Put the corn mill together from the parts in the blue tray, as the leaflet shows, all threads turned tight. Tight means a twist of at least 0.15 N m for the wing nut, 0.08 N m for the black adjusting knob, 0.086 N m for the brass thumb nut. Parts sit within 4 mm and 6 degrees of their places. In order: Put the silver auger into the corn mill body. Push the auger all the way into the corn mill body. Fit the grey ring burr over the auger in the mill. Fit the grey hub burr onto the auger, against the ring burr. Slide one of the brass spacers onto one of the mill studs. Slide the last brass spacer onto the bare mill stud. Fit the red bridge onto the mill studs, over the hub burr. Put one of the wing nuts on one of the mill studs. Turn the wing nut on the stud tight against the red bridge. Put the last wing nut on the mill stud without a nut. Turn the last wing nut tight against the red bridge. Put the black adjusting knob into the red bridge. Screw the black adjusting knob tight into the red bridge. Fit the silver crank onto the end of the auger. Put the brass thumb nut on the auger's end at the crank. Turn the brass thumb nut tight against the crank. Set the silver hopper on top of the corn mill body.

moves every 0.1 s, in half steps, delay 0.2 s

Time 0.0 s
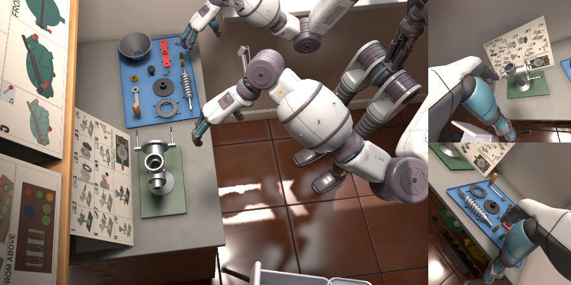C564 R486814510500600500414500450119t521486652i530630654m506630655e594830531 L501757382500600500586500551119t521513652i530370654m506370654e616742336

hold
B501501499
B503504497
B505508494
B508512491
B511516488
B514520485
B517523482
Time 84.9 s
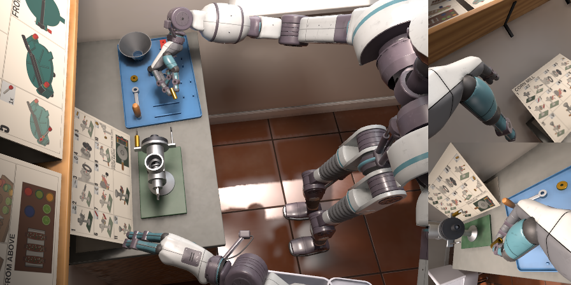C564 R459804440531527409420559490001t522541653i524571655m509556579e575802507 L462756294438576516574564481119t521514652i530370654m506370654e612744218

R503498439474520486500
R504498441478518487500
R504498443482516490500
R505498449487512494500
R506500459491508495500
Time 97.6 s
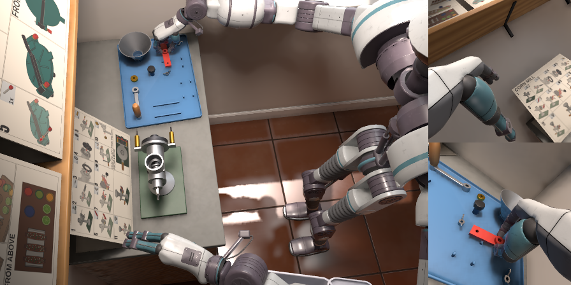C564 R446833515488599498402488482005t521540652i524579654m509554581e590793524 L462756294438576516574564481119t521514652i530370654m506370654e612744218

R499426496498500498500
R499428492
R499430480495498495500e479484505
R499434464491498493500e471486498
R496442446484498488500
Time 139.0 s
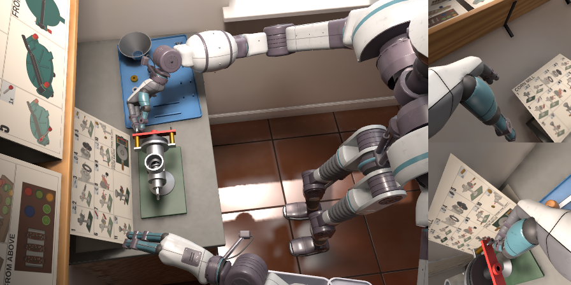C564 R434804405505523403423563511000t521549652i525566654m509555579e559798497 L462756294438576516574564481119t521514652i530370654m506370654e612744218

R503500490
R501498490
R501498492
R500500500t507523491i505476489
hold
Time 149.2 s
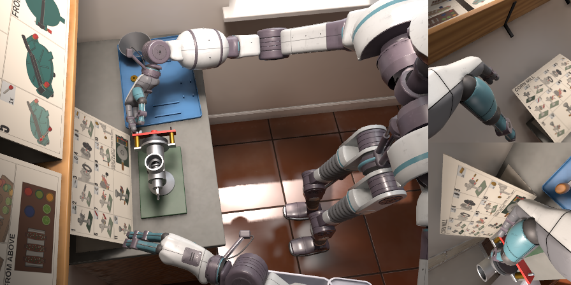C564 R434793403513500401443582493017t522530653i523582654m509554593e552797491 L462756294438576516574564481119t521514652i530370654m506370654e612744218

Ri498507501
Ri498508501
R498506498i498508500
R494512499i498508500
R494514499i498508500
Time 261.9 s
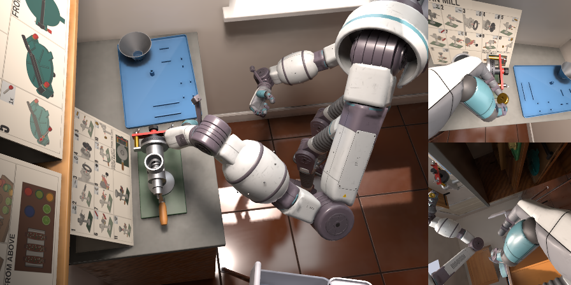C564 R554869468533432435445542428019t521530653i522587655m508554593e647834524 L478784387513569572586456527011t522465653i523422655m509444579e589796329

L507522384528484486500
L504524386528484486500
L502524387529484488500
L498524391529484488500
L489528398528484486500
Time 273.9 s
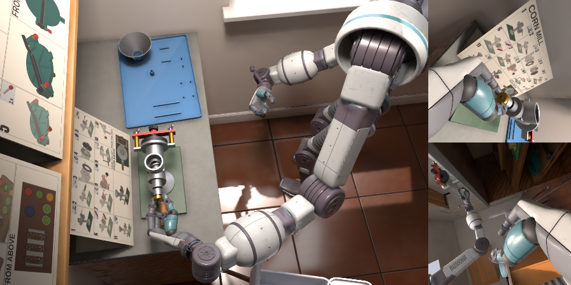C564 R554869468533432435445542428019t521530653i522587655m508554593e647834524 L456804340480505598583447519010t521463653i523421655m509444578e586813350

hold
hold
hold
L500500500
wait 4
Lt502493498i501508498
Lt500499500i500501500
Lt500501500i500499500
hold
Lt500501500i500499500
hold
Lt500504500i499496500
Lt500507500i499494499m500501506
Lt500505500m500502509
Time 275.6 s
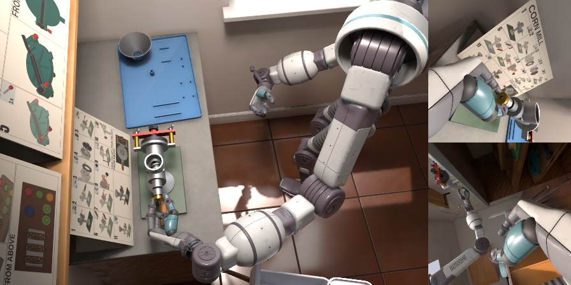C564 R554869468533432435445542428019t521530653i522587655m508554593e647834524 L456804340480505598583447519015t521467653i523418655m509444578e586814350

Lt500501500i500498500m500501510
L510502503502502500500m500500507
L533508507506508501500m500500505
L533492507508510503500
L498452500506506501500m500500502
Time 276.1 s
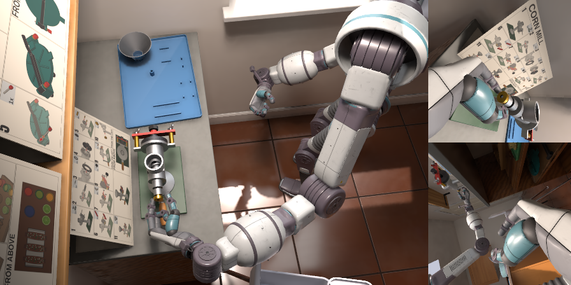C564 R554869468533432435445542428019t521530653i522587655m508554593e647834524 L461805341483502599583447515020t521470653i522413655m509446591e587814351

L457444494
L434482493i501510498
L455544496i501509498
L498582500i500502500
L539566504i500499501
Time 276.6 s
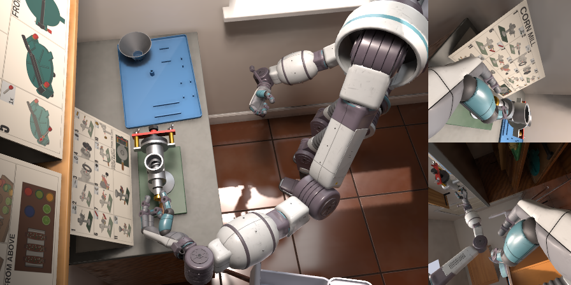C564 R554869468533432435445542428019t521530653i522587655m508554593e647834524 L451803340486500599584447512024t524475654i523415654m509446593e579810348

L562518509t497491499
L546454508
L505420503t500499500
L461438496
L434484493i502510499
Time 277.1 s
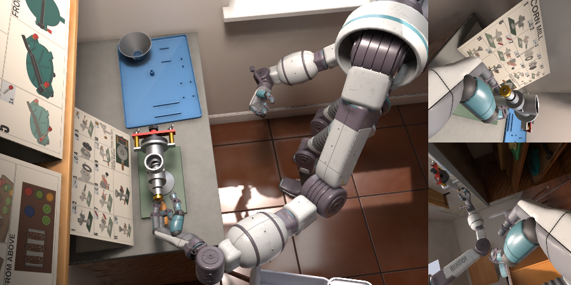C564 R554869468533432435445542428019t521530653i522587655m508554593e647835524 L460802341484500599583446513024t521470653i521404656m509446593e587814350

L453546495i501510498
L498582500i500502499
L541566504
L562518509t496490499
L546454508t499495499
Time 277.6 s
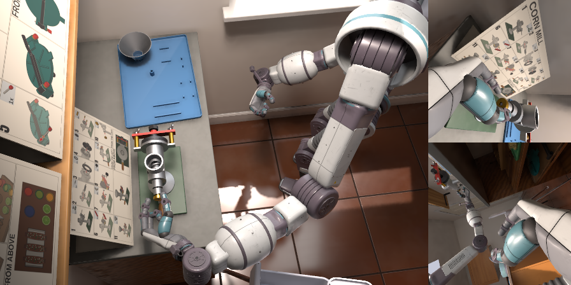C564 R554869468533432435445542428019t521530653i522587655m508554593e647834524 L455809341485500599584447512023t522474654i523415654m509446593e583813350

L503422504t500499500
L461438496
L434482493
L453546495i501510499
L498582500i500502500
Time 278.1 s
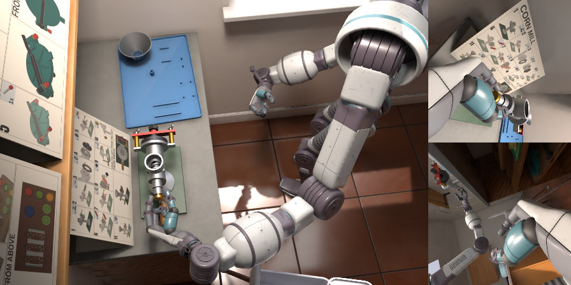C564 R554869468533432435445542428019t521530653i522587655m508554593e647834524 L452800341485500599584447513020t521470653i522413654m509446593e581811347

L541566504
L562520509t496491499i500499501
L546456508
L502420502t500499500
L461438496
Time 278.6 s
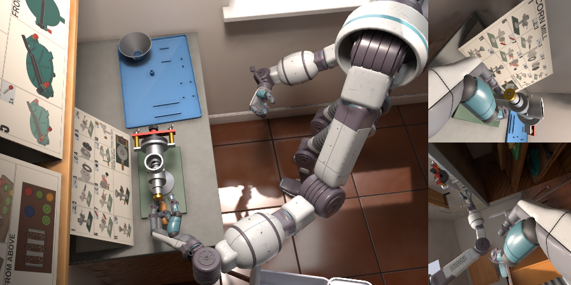C564 R554869468533432435445542428019t521530653i522587655m508554593e647835524 L461804342485500599584447513021t521470653i522410656m509446593e588814350

L434482493i501509499
L455546494i501509498
L498582500i500502499
L539566504
L562518509t496491498i500499500
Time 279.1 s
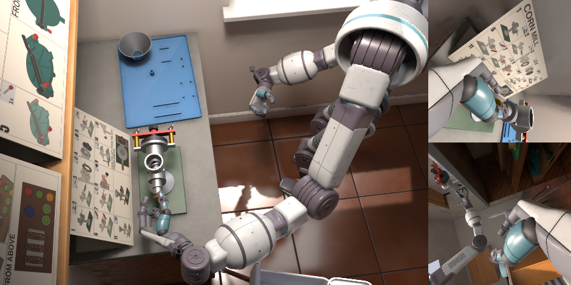C564 R554869468533432435445542428019t521530653i522587655m508554593e647834524 L454808341486500599584447512027t524478654i523415654m509446593e580811348

L546456508
L505422503t500499500
L461438496
L434482491
L453544495i501510499
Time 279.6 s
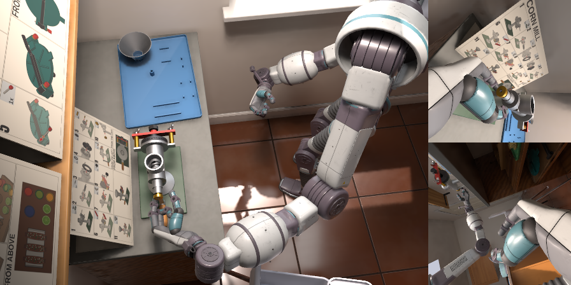C564 R554869468533432435445542428019t521530653i522587655m508554593e647835524 L457798341485500599584447513024t521470653i521406655m509446593e585812348

L498582500i500502500
L539566506
L562520509t494491498i500499500
L546456508t498495499
L504420501t500499500
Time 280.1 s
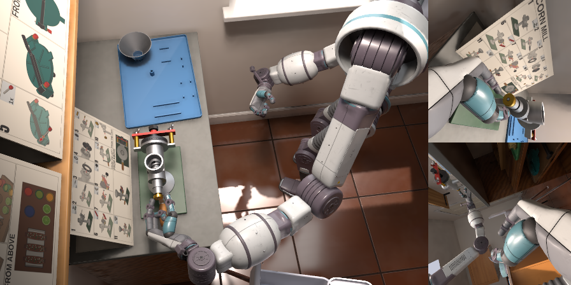C564 R554869468533432435445542428019t521530653i522587655m508554593e648835524 L458809342485500599584447513020t522471653i523414654m509446593e586814350

L461436496
L434482491i501509499
L453544495i501511499
L498582500i500502500
L541566504
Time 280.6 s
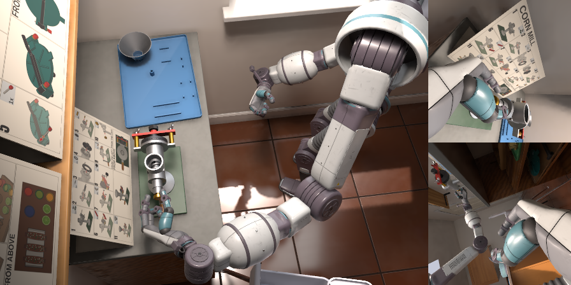C564 R554869468533432435445542428019t521530653i522587655m508554593e647834524 L451801341485500599584447512020t522471653i522414654m509446593e580810347

L564520509t493492499
L546458508e537514507
L502420502
L471438498
L467482497
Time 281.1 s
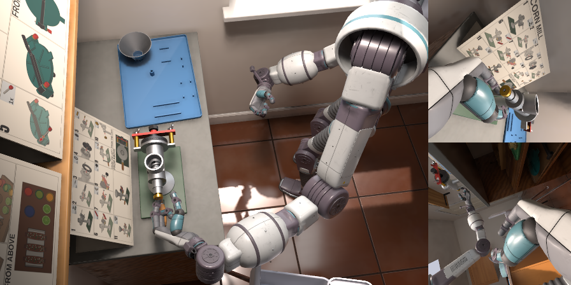C564 R554869468533432435445543428019t521530653i522587655m508554593e648835524 L459800342484501599583446513025t521470653i521403655m509446593e588814349

L486532498i502512499
L498538498i501506500
L500518500504500485500t500501500
L500506500507500450500i499500500
L500502500511500422500i499499500
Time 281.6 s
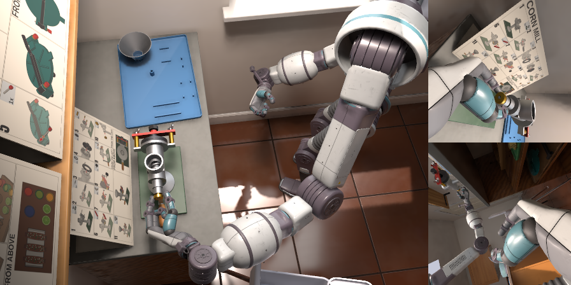C564 R554869468533432435445542428019t521530653i522587655m508554593e648835524 L456803342485499599579440511019t521470653i523416655m509446593e584812348

L500500498511500411500i500498500
L500500498511500411500
L500498498511502411500i500499500e452412432
L500500498508502428500e458410433
L500500498502502461500
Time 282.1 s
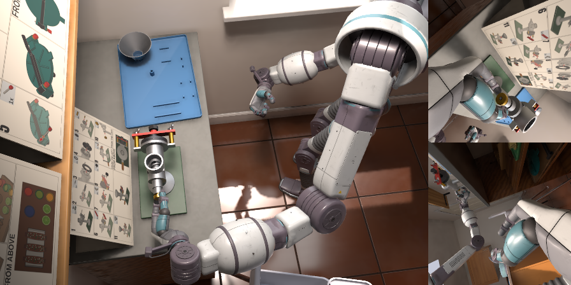C564 R554869468533432435445542428019t521530653i522587655m508554593e647835524 L456804342485499599521402502020t521471653i523414655m509446593e577794331

hold
hold
L500496500500500500500
hold
hold
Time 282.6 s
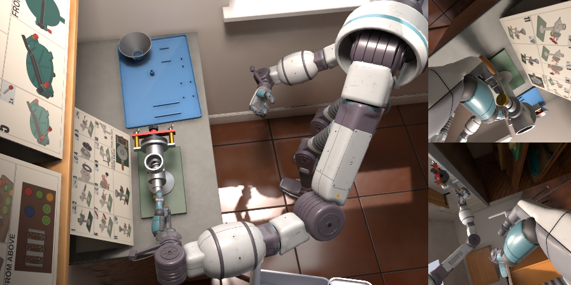C564 R554869468533432435445542428019t521530653i522587655m508554593e647835524 L456803341485500599503400501020t521471653i523414655m509446593e574787326

Lt500496500i500503500
L500500500t500494500i500505500
Lt500494500i500505500
Lt501500500i500505500
Lt500501500i500505500
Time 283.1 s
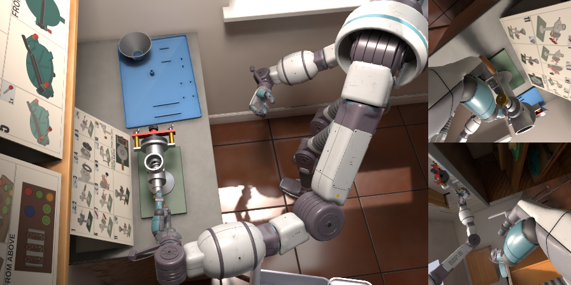C564 R554869468533432435445542428019t521530653i522587655m508554593e647835524 L456803341485500599504400501015t521467654i523418655m509446593e574787325

Li501506500
Lt501493499i501504499
Lt501482496i502513496m500500497
Lt503473492i504522492m500501496
Lt503471490i504525490m500500496
Lt503471491i504526490m500500496
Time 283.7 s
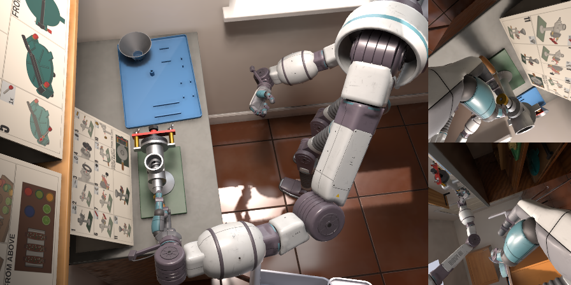C564 R554869468533432435445542428019t521530653i522587655m508554593e647835524 L456803341485500599504400501011t521466653i524423655m509446590e574787325

Lm500500496
Lm500500496
Lm500500496
hold
L500502500499500506500m500500496
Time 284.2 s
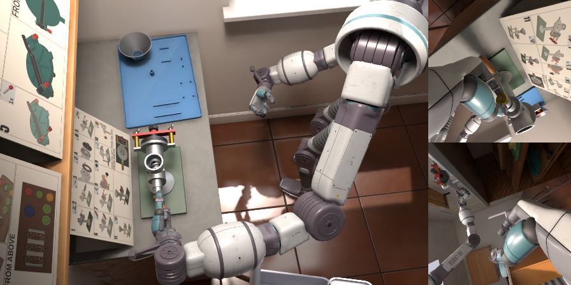C564 R554869468533432435445542428019t521530653i522587655m508554593e647835524 L456803341485500599504400501011t521466653i523423655m509446584e574787325

L498502500497500521500
L498502500495500533500
L500502500495500537500m500498498
L500500500495500537500
L498500500495500537500
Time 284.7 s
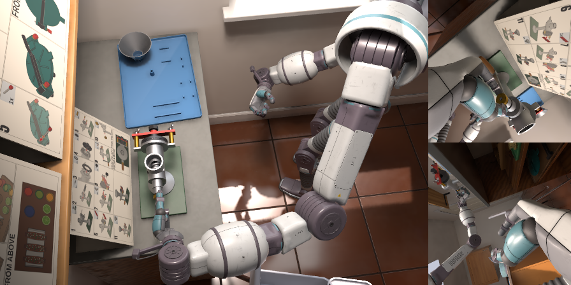C564 R554869468533432435445542428019t521530653i522587655m508554593e647835524 L456804341485501599520402503011t522466653i523423655m509446580e578792328

L498500500495498537500
L498500500495498537500
L500500500495500537500
L498500500495500537500
L498498500495500537500
